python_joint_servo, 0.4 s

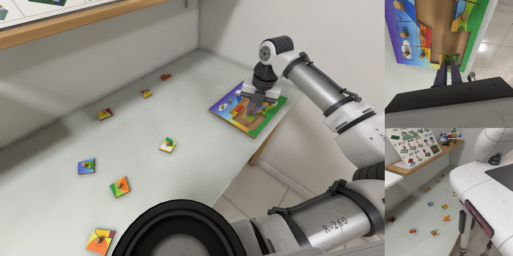R joints 89 95 -81 103 98 -98 45, 632 -302 71, 0 1 -100, -50 -86 0, 11. Torso joints 481. Base. Camera 245 -14 507, 62 -11 -77, -18 -98 0
arm.servo_j([1.558, 1.660, -1.405, 1.791, 1.704, -1.714, 0.778])
arm.gripper.move(0.011)
torso.move(0.481)
base.move(0.000, 0.000, 0.000)

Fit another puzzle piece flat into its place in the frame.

arm.servo_j([1.543, 1.642, -1.439, 1.659, 1.653, -1.694, 0.661])
arm.gripper.move(0.000)
